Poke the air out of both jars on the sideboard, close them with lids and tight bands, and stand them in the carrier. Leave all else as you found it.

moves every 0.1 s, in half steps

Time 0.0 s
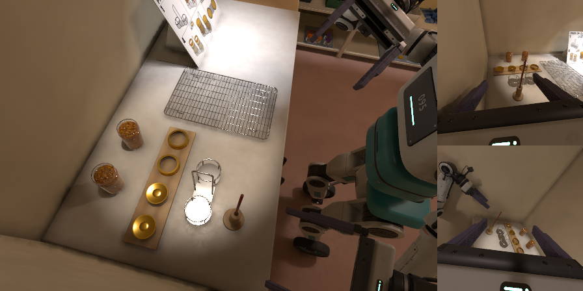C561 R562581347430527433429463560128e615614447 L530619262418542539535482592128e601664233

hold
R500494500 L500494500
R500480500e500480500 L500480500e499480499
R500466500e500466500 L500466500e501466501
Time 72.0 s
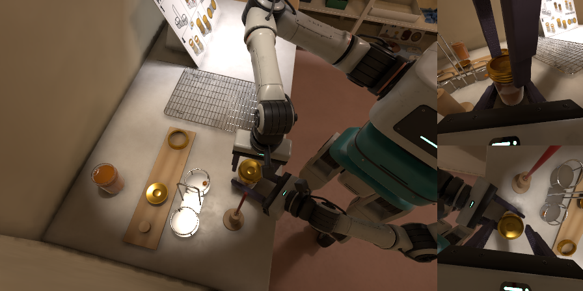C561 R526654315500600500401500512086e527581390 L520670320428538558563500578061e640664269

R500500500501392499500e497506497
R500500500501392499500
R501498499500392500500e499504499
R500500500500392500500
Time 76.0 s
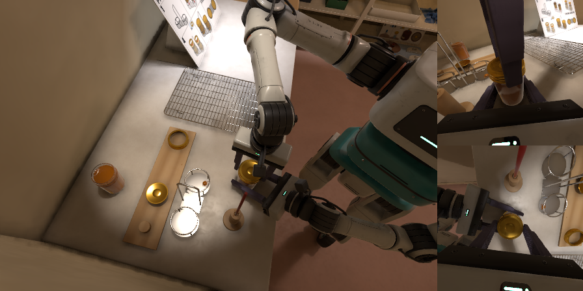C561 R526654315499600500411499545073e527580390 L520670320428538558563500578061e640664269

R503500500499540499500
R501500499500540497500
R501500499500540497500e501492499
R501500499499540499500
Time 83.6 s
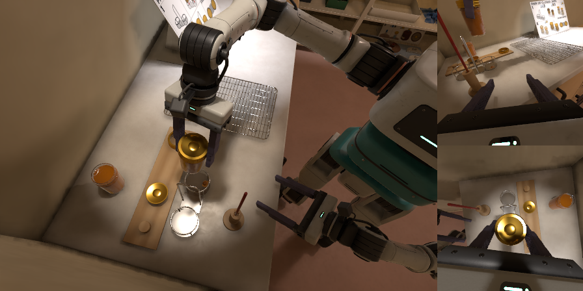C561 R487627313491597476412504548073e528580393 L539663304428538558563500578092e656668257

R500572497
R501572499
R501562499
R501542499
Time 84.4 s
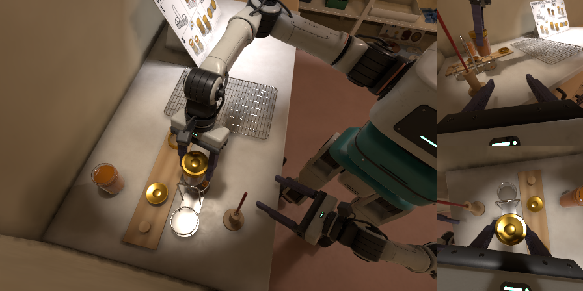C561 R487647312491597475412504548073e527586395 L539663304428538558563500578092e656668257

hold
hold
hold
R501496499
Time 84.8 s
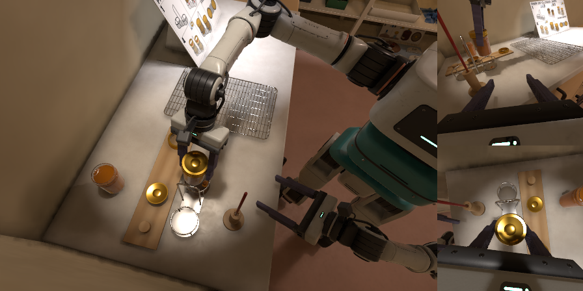C561 R487647312491597475412504548073e527586395 L539663304428538558563500578092e656668257

hold
hold
hold
R503498500
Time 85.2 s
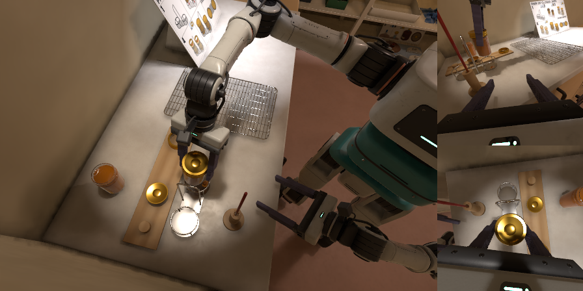C561 R487646312491597475412504548073e527586395 L539663304428538558563500578092e656668257

R503500500499500496500
R504504499499498490500
R503508497498498489500
R504516499499498490500
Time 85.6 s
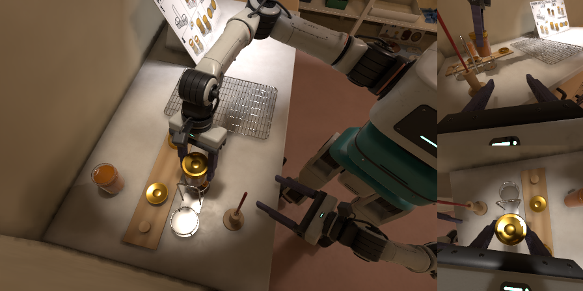C561 R487648312497597474412510547073e526587394 L539663304428538558563500578092e656668257

R504524499500500492500
R503532500
R501538501
R501536501
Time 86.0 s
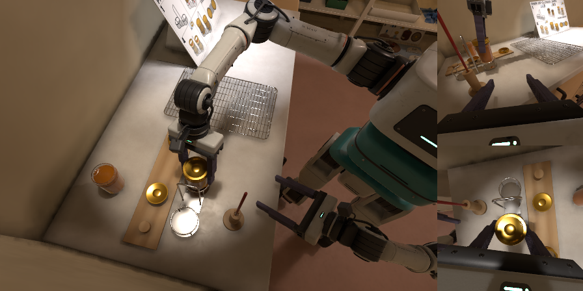C561 R488655312501597475413513547073e526589393 L539663304428538558563500578092e656668257

R500530500e499504499
R500524500e500500500
R500516500
R503510500
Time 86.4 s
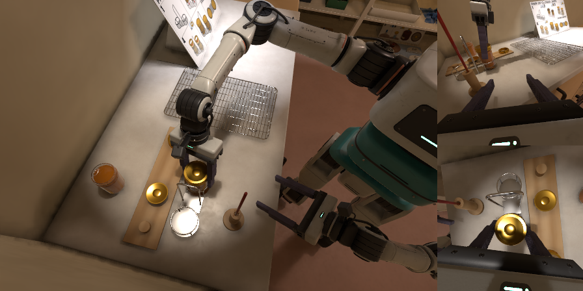C561 R488661311501597475413513547073e526590393 L539663304428537558563500578092e656668257

R501504501
hold
hold
hold
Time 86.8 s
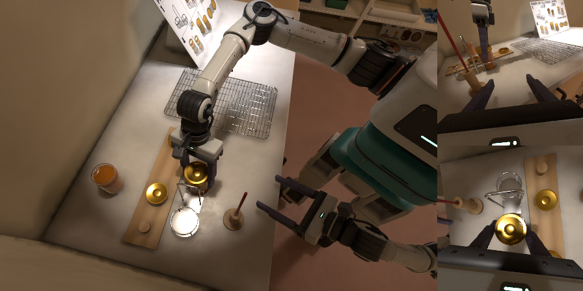C561 R488662312501597474413513547073e526590393 L539663304428537558563500578092e656668257

hold
R500500500
hold
hold
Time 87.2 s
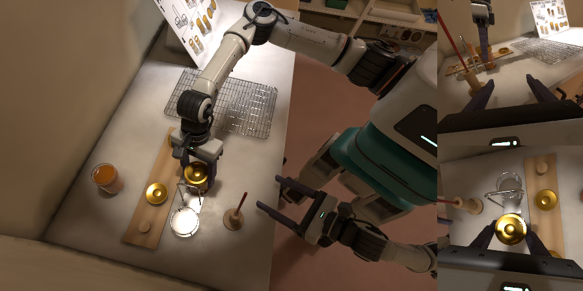C561 R488662312501597474413513547073e526590393 L539663304428537558563500578092e656668257

hold
hold
hold
hold
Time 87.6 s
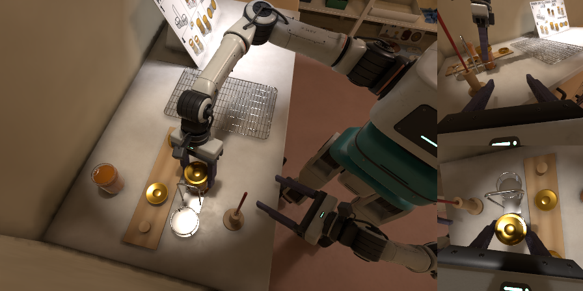C561 R488662312501597474413513547073e526590393 L539663304428537558563500578092e656668257

R500504500500498500523
hold
hold
hold
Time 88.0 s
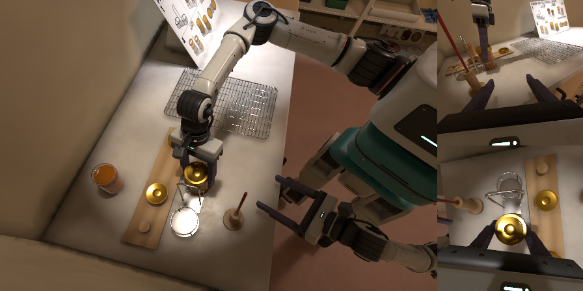C561 R488662311501597474412513546073e526590393 L539663304428537558563500578092e656668257

hold
R500500500
R500494503
R500484503
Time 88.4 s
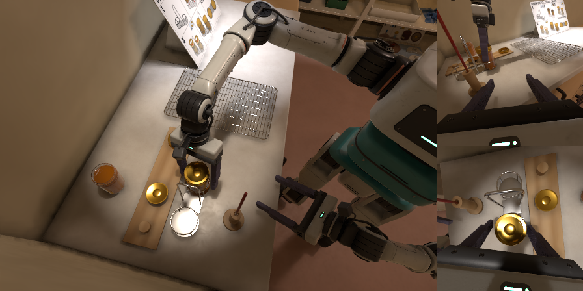C561 R488662312501597474412513546096e526590393 L539663304428537558563500578092e656668257

R498468507
R500444511
R497430517500502500500
R488432517497504503500
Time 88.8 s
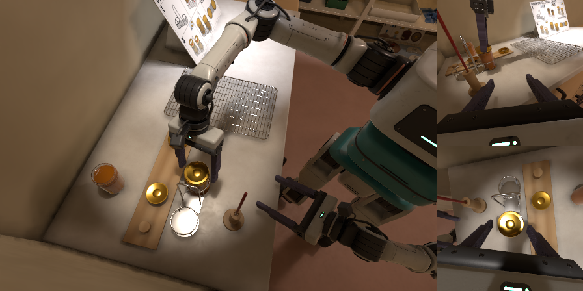C561 R488651314501597474413513547096e527588395 L539663304428537558563500578092e656668257

R476444512496506507509
R460460510493512510500
R445478508490516515500
R431494505488520519500
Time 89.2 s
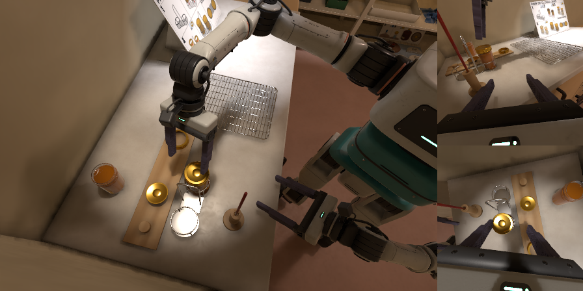C561 R479642316491595469416510553096e528587399 L539663304428537558563500578092e656668257

R421504503485522522500
R416508502484524524500e505506514
R415510503482524525500
R416508502482524525500
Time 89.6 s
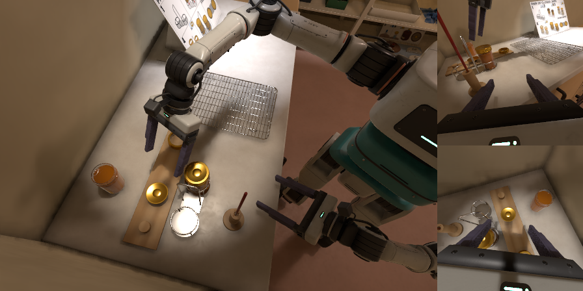C561 R461643317470587462425503566105e529589401 L539663304428537558563500578092e656668257

R418508506484524524500
R416506504482524525500
R419508504482524525500
R422506505484522524500
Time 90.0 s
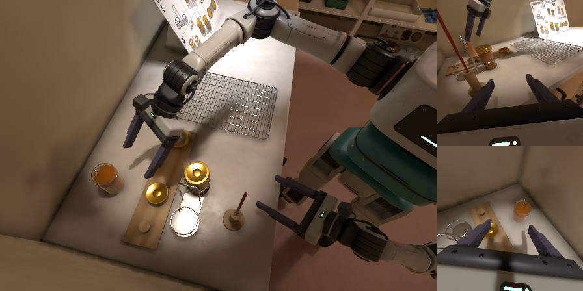C561 R444645318448575459438501579105e529592402 L539663304428538558563500578092e656668257

R432504503487520521500
R455504501491514514500
R474502502494508508500
R487500501497504506500
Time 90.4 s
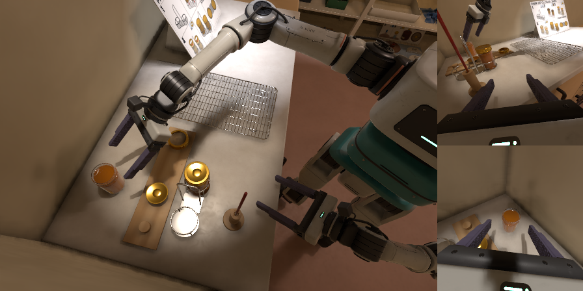C561 R433645318437566460447501585105e528593400 L539663304428538558563500578092e656668257

hold
R499502499
hold
hold
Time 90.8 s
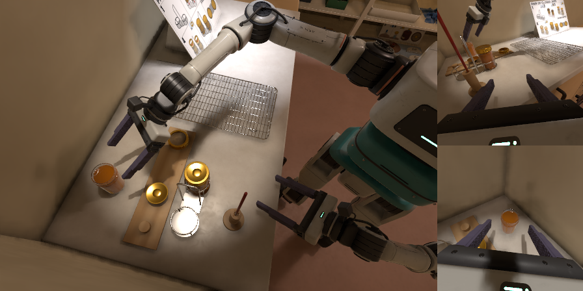C561 R432646318435565460447500585105e527594399 L539663304428537558563500578092e656668257

R492508494
R482520487
R468534478
R457544472
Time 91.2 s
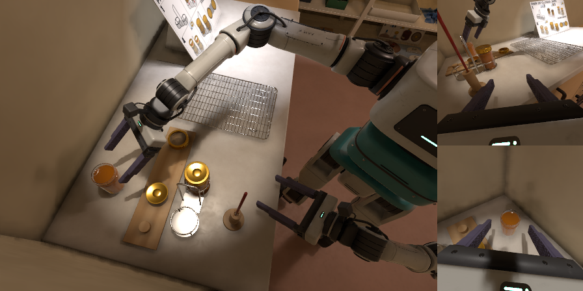C561 R428650316436565460447500585105e525594394 L539663304428538558563500578092e656668257

R453546470
R456544473
R463534478
R472526482
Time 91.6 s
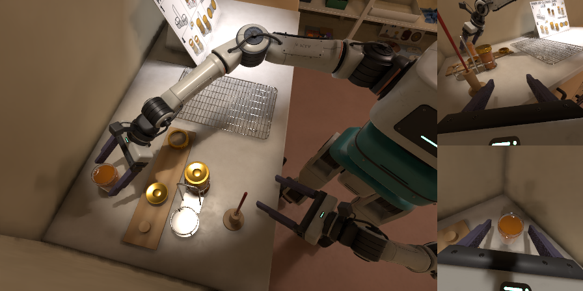C561 R419659310436565460447501585105e522599380 L539663304428538558563500578092e656668257

R482518490
R489510494
R494502497
hold
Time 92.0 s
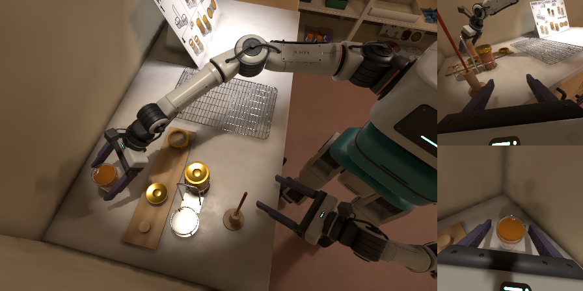C561 R416662308436565460447501585105e521602375 L539663304428537558563500578092e656668257

hold
R500500500500500500460
R500500500500500500460
R500500500500500500460
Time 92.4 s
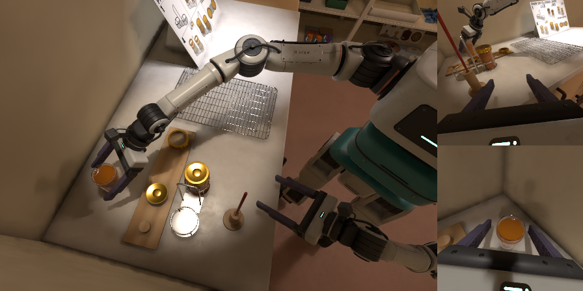C561 R416662308436565460447501585105e521602375 L539663304428537558563500578092e656668257

hold
R500500500500500500460
R500500500500500500460
R500500500500500500490
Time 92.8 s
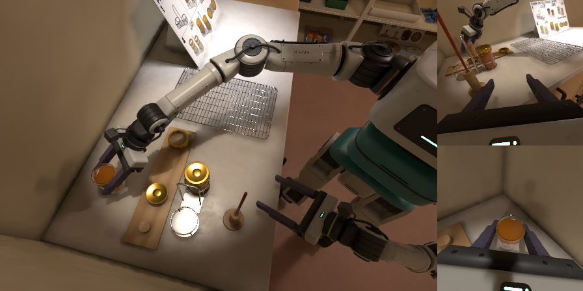C561 R416662308436565460447501585068e521602375 L539663304428537558563500578092e656668257

R500500500500500500490
R500494500500500500490
R500480500
R501458501
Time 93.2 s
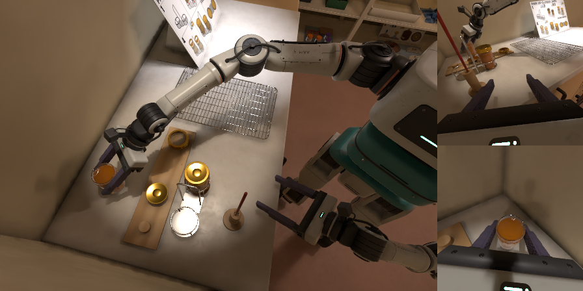C561 R416661308436565460447501585068e521601376 L539663304428538558563500578092e656668257

R506434503e502466517
R520424509499494501500e504458537
R539430518499488501500e511466564
R557446532500484500500
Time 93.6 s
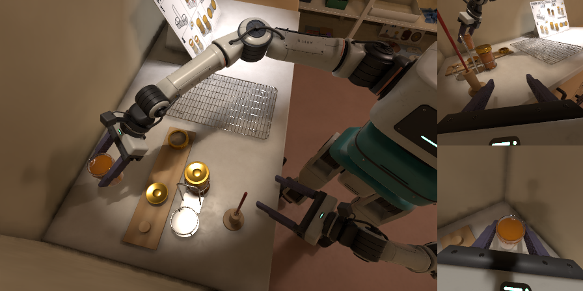C561 R421647310437565457444500583068e523594384 L539663304428537558563500578092e656668257

R574458538500478500500
R586464542500474500500
R588466544499474499500
R588464544499474499500
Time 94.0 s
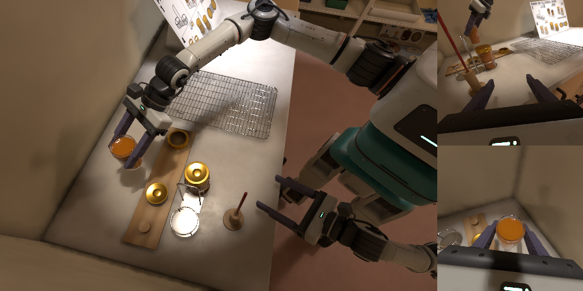C561 R438639320445565447431500572068e530594406 L539663304428537558563500578092e656668257

R589466542499474499500
R589466542500474500500
R589466542500474500500
R589470540500474500500
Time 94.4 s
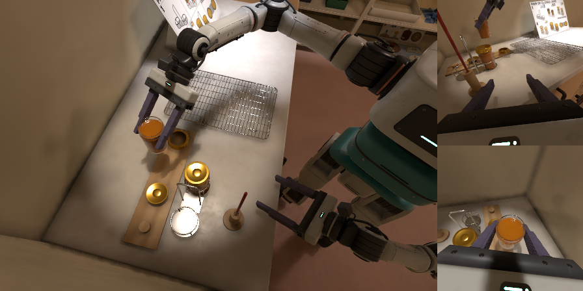C561 R457632329456565438419500558068e541599421 L539663304428537558563500578092e656668257

R588476533497472500500
R590484525499468499500e541528535
R590492517500466500500e536532527
R592500507500464500500e533528524
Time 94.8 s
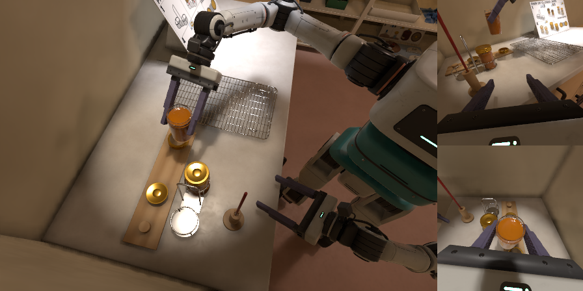C561 R476629335471565430408500539068e551606430 L539663304428537558563500578092e656668257

R593508500500462500500
R595514499500460500500
R593514497499460499500
R593516497499460499500
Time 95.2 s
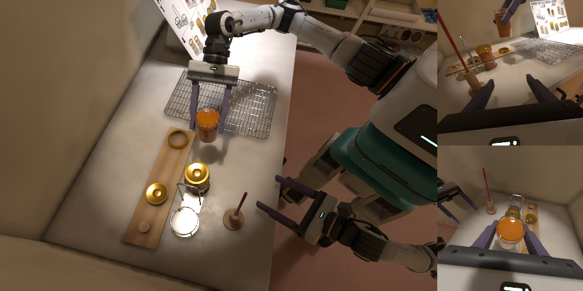C561 R496632335491564424401500512068e556610434 L539663304428538558563500578092e656668257

R593516497500460500500
R589518493500462500500
R585518486501466499500e504508502
R574522474501472499500e493502496
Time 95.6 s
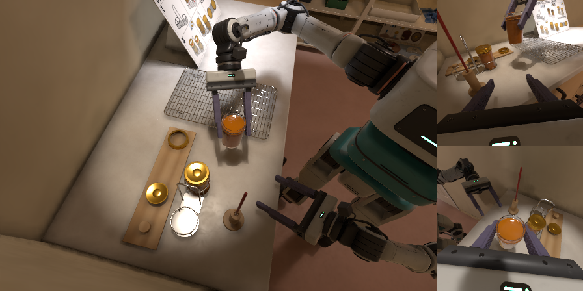C561 R515636333513564425401501484068e559611435 L539663304428538558563500578092e656668257

R559526458499478499500e489496494
R547530442499484499500e475488485
R534532425500490500500
R524540420
